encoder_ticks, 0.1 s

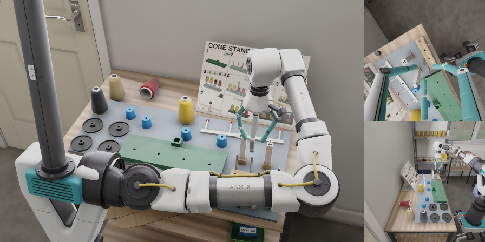R joints 137 85 -105 107 -81 108 83, 439 -426 175, 0 0 -100, -50 87 0, 48, tips 0 -29 200, 27 15 200, -27 15 200. Torso joints 196. Base. Camera -488 -485 1103, 70 22 -68, 26 -96 -4
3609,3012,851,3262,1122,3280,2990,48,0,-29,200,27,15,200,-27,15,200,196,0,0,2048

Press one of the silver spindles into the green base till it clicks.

3565,3037,835,3288,1090,3225,2985,29,0,-23,200,17,9,200,-17,9,200,196,0,0,2048
